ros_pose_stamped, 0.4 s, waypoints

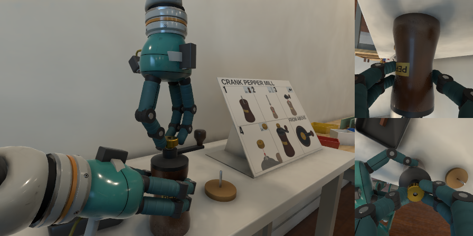R 381 -226 156, 0 -1 -100, 20 -98 1, 17, tips 0 -17 146, 12 16 146, -12 18 146. L 379 -223 76, 14 -90 -40, 99 16 -1, 47, tips 0 32 145, 12 -31 146, -12 -33 146. Base. Camera 177 -62 230, 73 -66 -17, -67 -74 0
right_pose: {position: {x: 0.3805, y: -0.2264, z: 0.1556}, orientation: {x: 0.995, y: 0.101, z: -0.001, w: 0.003}}
right_gripper: {position: 0.0171}
right_thumb: {thumb_x: 0.0000, thumb_y: -0.0172, thumb_z: 0.1456}
right_index: {index_x: 0.0115, index_y: 0.0159, index_z: 0.1461}
right_middle: {middle_x: -0.0115, middle_y: 0.0180, middle_z: 0.1461}
left_pose: {position: {x: 0.3790, y: -0.2232, z: 0.0756}, orientation: {x: 0.542, y: 0.639, z: -0.356, w: 0.414}}
left_gripper: {position: 0.0465}
left_thumb: {thumb_x: 0.0000, thumb_y: 0.0319, thumb_z: 0.1451}
left_index: {index_x: 0.0115, index_y: -0.0307, index_z: 0.1461}
left_middle: {middle_x: -0.0115, middle_y: -0.0328, middle_z: 0.1459}
base: {forward: 0.0000, left: 0.0000, turn_left: 0.000}

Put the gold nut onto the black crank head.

right_pose: {position: {x: 0.3815, y: -0.2285, z: 0.1557}, orientation: {x: 0.930, y: -0.369, z: 0.002, w: 0.002}}
right_gripper: {position: 0.0023}
right_thumb: {thumb_x: 0.0000, thumb_y: -0.0047, thumb_z: 0.1406}
right_index: {index_x: 0.0115, index_y: 0.0079, index_z: 0.1441}
right_middle: {middle_x: -0.0115, middle_y: 0.0076, middle_z: 0.1425}
left_pose: {position: {x: 0.3793, y: -0.2225, z: 0.0749}, orientation: {x: 0.542, y: 0.639, z: -0.356, w: 0.415}}
left_gripper: {position: 0.0314}
left_thumb: {thumb_x: 0.0000, thumb_y: 0.0001, thumb_z: 0.1341}
left_index: {index_x: 0.0115, index_y: -0.0055, index_z: 0.1398}
left_middle: {middle_x: -0.0115, middle_y: -0.0077, middle_z: 0.1387}
base: {forward: 0.0001, left: 0.0001, turn_left: 0.000}
